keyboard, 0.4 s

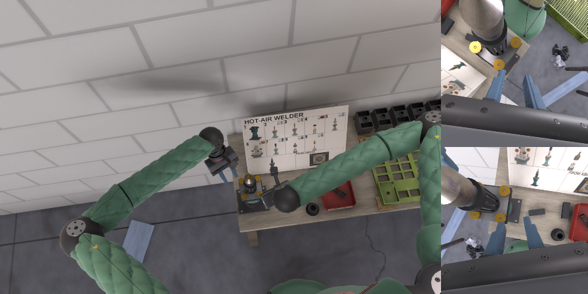R 31 1363 371, -20 91 37, 89 1 46, 32. L -120 1362 429, 22 91 -35, -85 1 -52, 32. Camera 1621, -11 92 37, 99 11 0

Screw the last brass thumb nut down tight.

R> d60 r62 w39 q15 z29 L> a59 r61 s42 q18 z30
